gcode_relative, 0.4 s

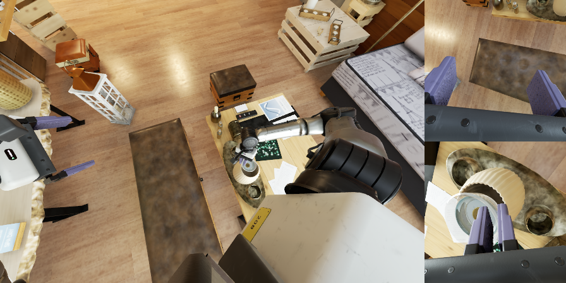R 188 -288 279, -29 31 -91, 95 18 -24, 11. L 496 79 738, 9 -67 -73, -84 35 -42, 94. Camera 197 -42 1029, 24 -27 -93, -75 -66 0

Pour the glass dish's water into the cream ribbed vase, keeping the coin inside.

T1 G91 G1 X-0.7 Y-0.9 Z-2.4 A2.1 B-6.0 C-0.1 S0.0
